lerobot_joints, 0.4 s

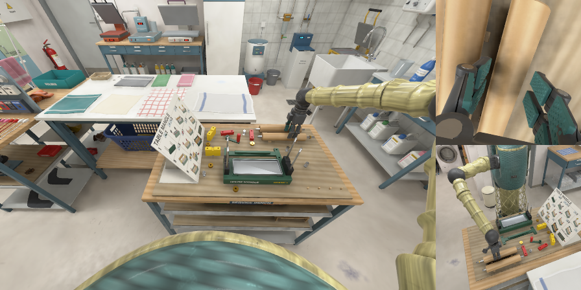R joints 110 31 44 74 -61 -63 -70, 909 -291 74, 0 -1 -100, -99 -16 0, 57. Torso joints 664. Base. Camera 131 13 684, 69 12 -71, 17 -98 0
{"j1.pos": 109.6, "j2.pos": 30.9, "j3.pos": 43.6, "j4.pos": 73.5, "j5.pos": -61.0, "j6.pos": -63.0, "j7.pos": -70.4, "grip.pos": 51, "t1.pos": 663.7, "forward.pos": 0.0, "left.pos": 0.0, "turn_left.pos": 0.0}

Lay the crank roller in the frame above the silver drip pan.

{"j1.pos": 108.1, "j2.pos": 28.9, "j3.pos": 42.9, "j4.pos": 74.3, "j5.pos": -61.2, "j6.pos": -60.4, "j7.pos": -68.0, "grip.pos": 51, "t1.pos": 663.7, "forward.pos": 0.0, "left.pos": 0.0, "turn_left.pos": 0.0}
